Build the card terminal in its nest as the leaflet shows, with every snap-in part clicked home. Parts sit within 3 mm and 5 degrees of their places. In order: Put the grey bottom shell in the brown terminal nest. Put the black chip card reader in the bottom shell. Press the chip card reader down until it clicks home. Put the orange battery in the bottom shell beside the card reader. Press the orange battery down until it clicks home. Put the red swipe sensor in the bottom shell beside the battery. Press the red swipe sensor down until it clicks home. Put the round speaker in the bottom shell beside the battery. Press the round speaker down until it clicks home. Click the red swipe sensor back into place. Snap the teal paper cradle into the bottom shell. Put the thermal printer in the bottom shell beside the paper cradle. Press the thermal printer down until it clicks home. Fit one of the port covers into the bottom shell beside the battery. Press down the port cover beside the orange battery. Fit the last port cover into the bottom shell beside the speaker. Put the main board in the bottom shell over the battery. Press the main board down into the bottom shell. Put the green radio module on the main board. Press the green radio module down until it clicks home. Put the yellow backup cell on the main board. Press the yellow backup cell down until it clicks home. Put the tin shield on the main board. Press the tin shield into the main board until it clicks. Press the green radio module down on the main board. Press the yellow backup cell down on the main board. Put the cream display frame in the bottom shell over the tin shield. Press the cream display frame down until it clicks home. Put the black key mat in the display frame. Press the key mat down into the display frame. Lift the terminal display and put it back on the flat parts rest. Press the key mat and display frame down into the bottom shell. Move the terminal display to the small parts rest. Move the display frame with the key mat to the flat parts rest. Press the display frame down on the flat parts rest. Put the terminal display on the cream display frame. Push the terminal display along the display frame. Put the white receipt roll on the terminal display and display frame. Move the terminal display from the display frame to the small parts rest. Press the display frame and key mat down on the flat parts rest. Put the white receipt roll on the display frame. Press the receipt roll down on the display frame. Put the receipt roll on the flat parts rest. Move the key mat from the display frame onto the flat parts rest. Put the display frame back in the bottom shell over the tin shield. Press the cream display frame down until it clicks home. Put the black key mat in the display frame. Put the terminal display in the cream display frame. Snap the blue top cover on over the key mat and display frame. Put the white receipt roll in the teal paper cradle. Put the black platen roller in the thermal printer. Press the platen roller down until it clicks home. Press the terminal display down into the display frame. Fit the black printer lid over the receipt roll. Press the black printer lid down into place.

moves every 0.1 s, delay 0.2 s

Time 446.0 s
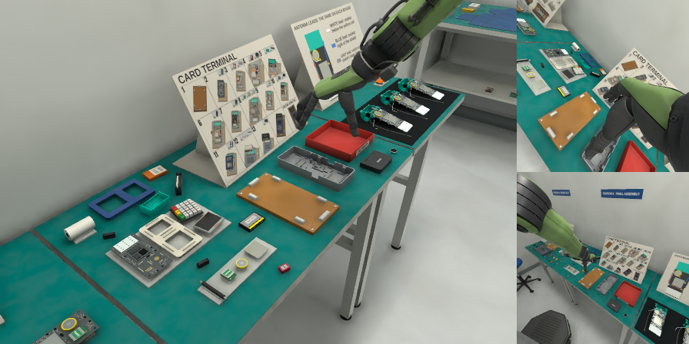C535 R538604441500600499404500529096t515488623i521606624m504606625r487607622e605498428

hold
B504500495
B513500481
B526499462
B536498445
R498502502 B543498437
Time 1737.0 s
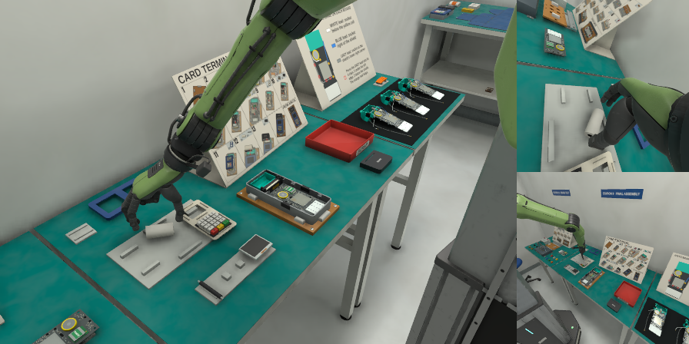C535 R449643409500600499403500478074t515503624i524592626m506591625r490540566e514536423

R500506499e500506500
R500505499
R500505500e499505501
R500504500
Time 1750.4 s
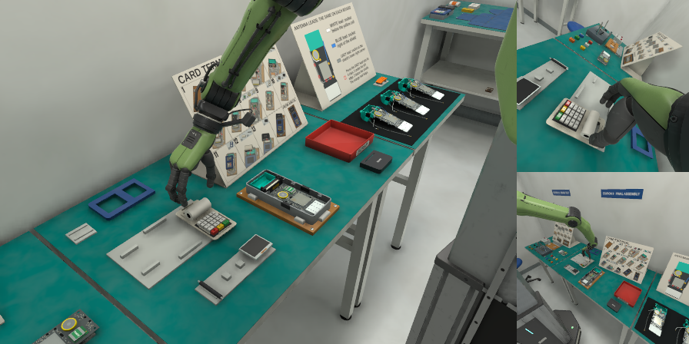C535 R469634427500600500435500424066t515506624i524588626m507587625r490540566e516527427

hold
hold
Rt504502501i500503500m500501500
Rt529517500i500515497m500510501r500499507
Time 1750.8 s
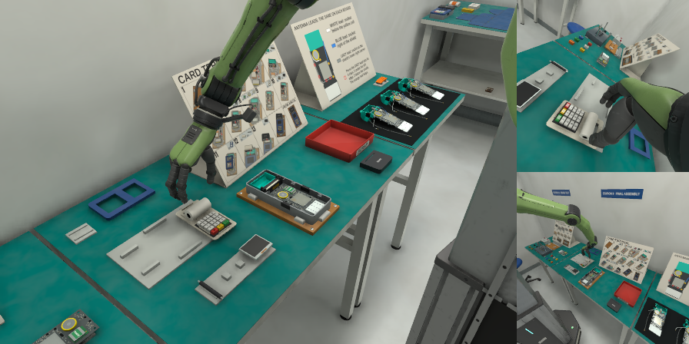C535 R469633426500600500435500424066t515506624i524588626m507587625r490540566e516525427

Rt551542488i502534488m499528500r498508533
Rt549564469i502543479m498550488r495550553
Rt518572456i501532482m498550478r492593529
Rt490557462i501521484m499533479r493592494
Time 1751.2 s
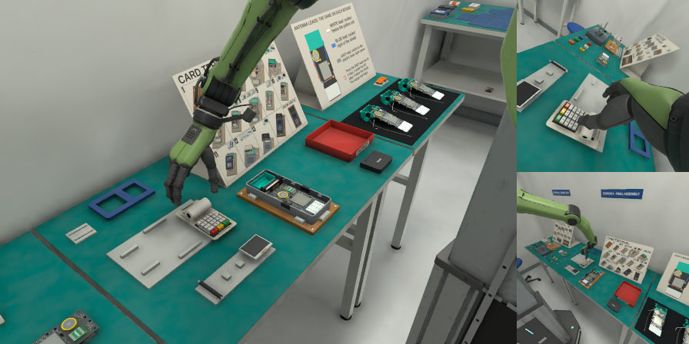C535 R469632426500600500435500424062t559534619i525614618m506609627r490542591e516525427

Rt483532478m499514488r498553477
Ri501504495m500505495
Rt493504499i500501498r501504495
R499499498499500501500i500500499m500501498
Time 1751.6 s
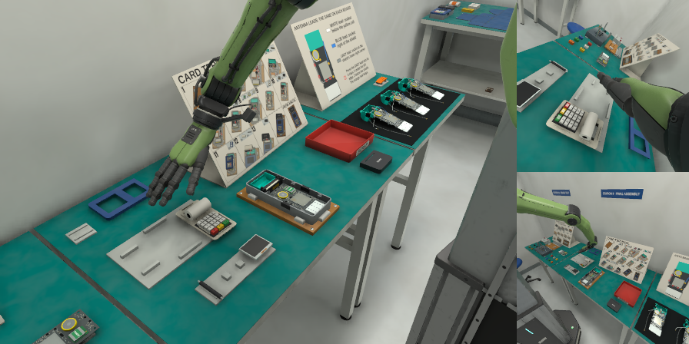C535 R469632426500600500435500424031t561601575i527642599m504653603r481642601e516525427

R495498494496500502500t497501500i500499500m500502498
R492497490492501503500t501500500i500503496m500500499
R489496485489501505500t499500500m500499501
R488494482487501506500t499500500m500499501
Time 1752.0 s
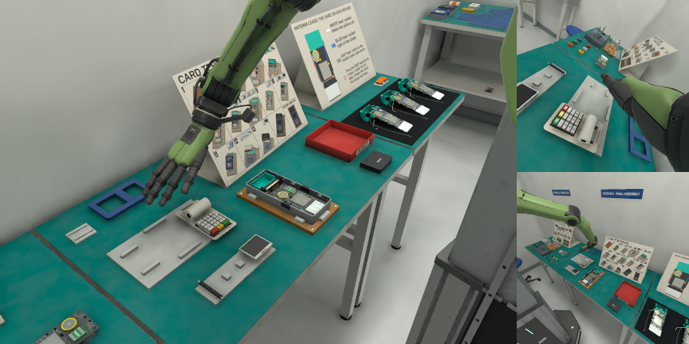C535 R468632425499600496435496424027t556604574i526639603m505655601r482644598e516526427

R488493481486501506500
R488492481486501506500t499500500
R489492481486500506500t499501500
R490492480486500506500t501500500
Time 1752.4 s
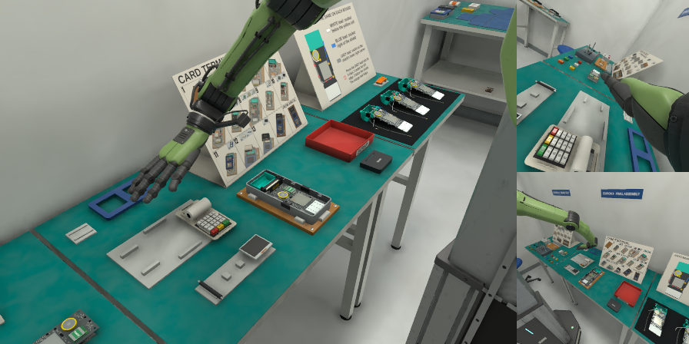C535 R462630416491597477435477428028t556604574i526640601m505653602r482644597e517532424

R491492480486500506500
R493492482487500506500
R495493486490499505500t499500500
R497495491494500503500t499500500
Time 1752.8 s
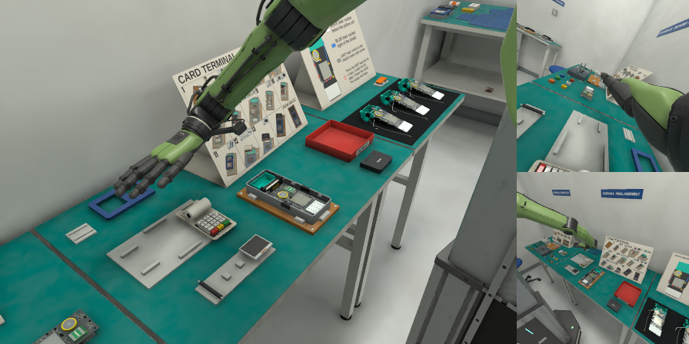C535 R458626407483589458437458434028t556604574i526640601m505653602r482644597e516539419

R499498496497500501500
hold
hold
hold
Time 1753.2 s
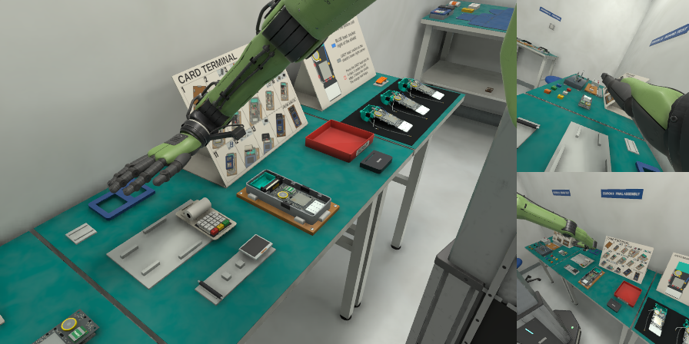C535 R457624404480585451439450438028t555604574i526640601m505653602r482644597e515543417

R500501500
R500506500e500506500
R500514500e500514500
R500522500e500521500
R500527501e501525499
R500530500e502526499
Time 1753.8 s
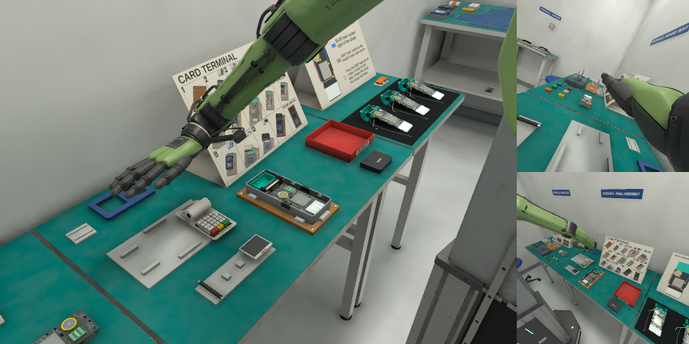C535 R457627404480585451439450438028t555604574i526640601m505653602r482644597e516546417

R499528500e501525499
R499525500e500524500
R499525501e500523500
R499524501e500523500
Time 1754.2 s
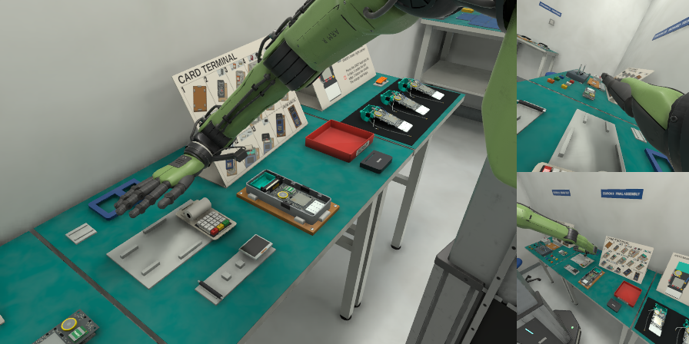C535 R457638404480585452439451438028t555604574i526640601m505653602r482644597e516557416

R499524501e500523500
R499524501e500523500
R500523501e500522500
R500517500e498519501
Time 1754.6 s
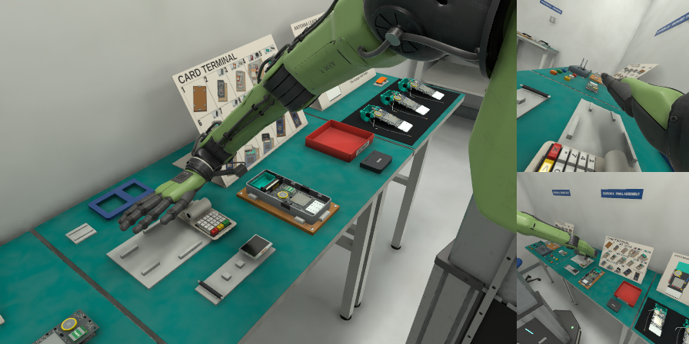C535 R457648404480585452439451438028t555604574i526640601m505653602r482644597e516567416

R499509500
R500502500
hold
hold
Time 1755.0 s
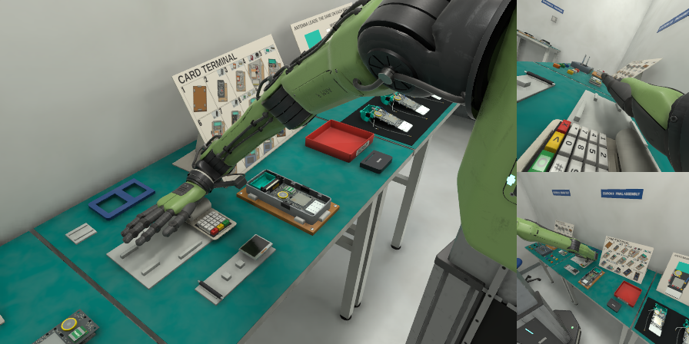C535 R457655404480585451439450438028t555604574i526641601m505653602r482644597e516574417

hold
hold
hold
hold
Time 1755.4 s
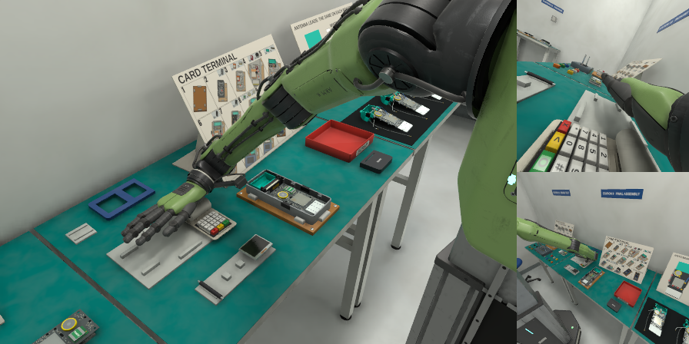C535 R457655404480585451439450438028t555604574i526641601m505653602r482644597e516574417

hold
Ri500499500
Ri501503496
hold
R500501500
hold
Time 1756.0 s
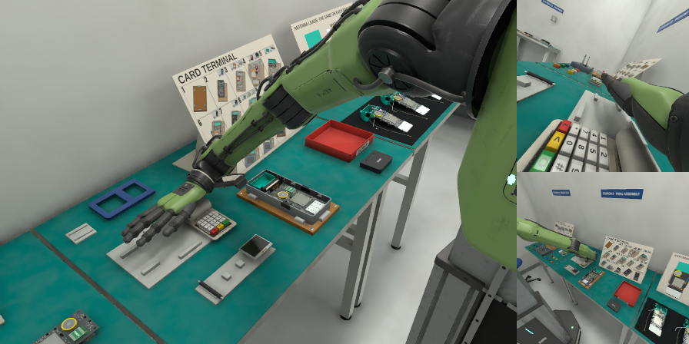C535 R457655404480585451439450438027t555604574i526639602m505653602r482644597e516574417

R500502500i500499500
R500503500i500503496e500503500
R500504499
R500504500e500504500
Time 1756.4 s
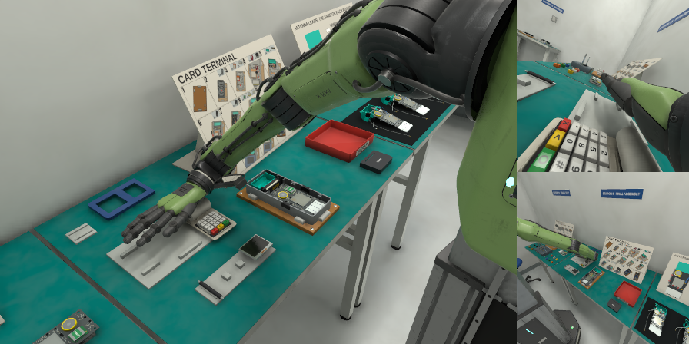C535 R457656404480585451439450438027t555604574i527639602m505653602r482644597e516575417

R500504500
R500505500e500505500
R500505500i500499500
R500499500500500500500i500503496e500500500
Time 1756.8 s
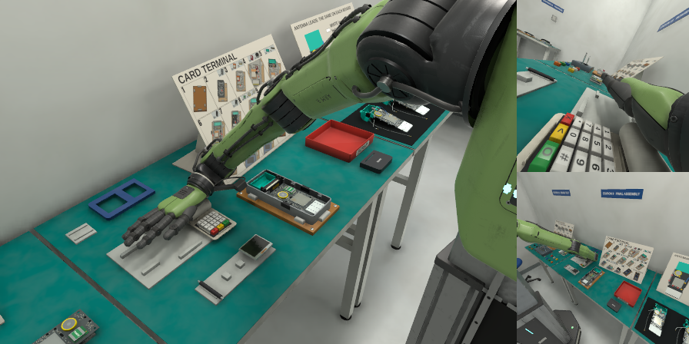C535 R457658404480585451439450438028t555604574i526641600m505653602r482644597e516576417

hold
hold
hold
R501499499i500499500
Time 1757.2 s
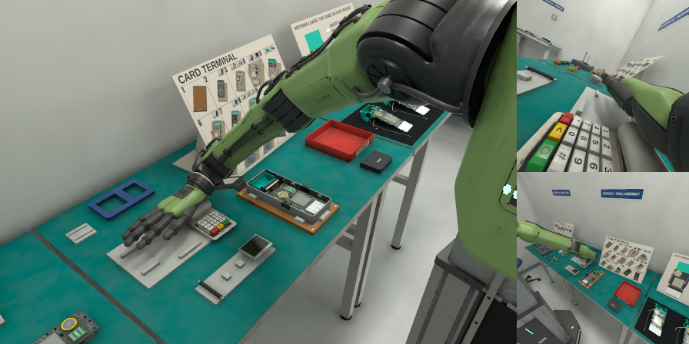C535 R457658404481585452439451438028t555604574i526641601m505653602r482644597e516576417

Ri501503496
hold
hold
Ri500503496
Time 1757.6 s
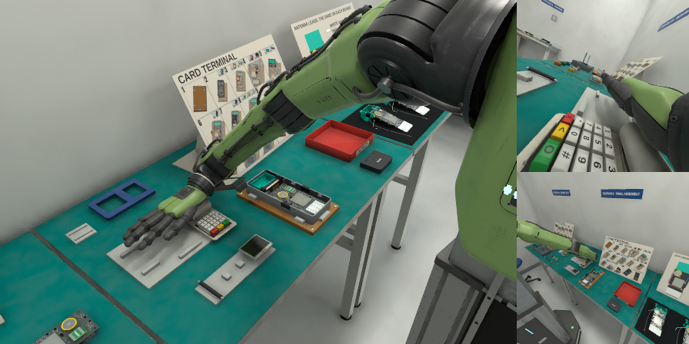C535 R457658404480585451439451438028t555604574i526640602m505653602r482644597e516576417

hold
Ri500499500
Ri500503496
R500501500
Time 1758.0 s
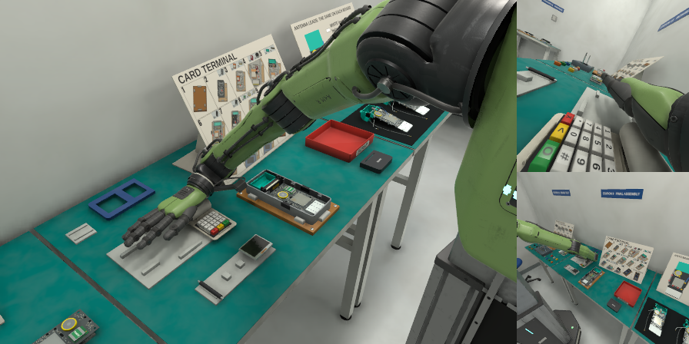C535 R457658404480585451439451438028t555604574i526641601m505653602r482644597e516576417

hold
R500501500
hold
Ri500499500
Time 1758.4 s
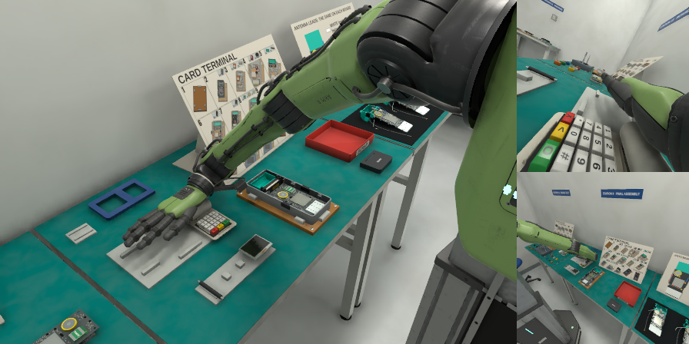C535 R457658404480585452439451438028t555604574i526641600m505653602r482644597e516576417

R500501499i501503496
hold
hold
Ri500503496
Ri500499500
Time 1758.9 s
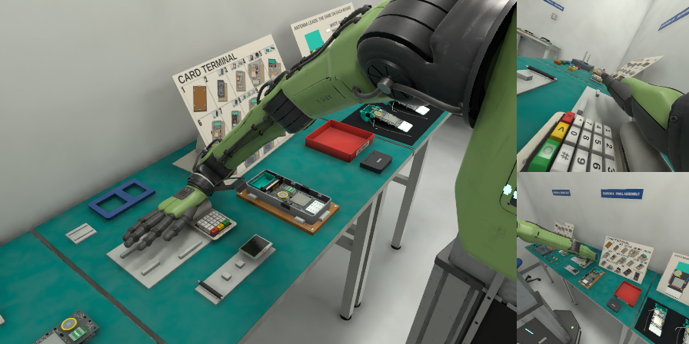C535 R457658404481586452439451438028t555604574i527640601m505653602r482644597e516576417

Ri500503496
hold
hold
hold
R500501499i500499500
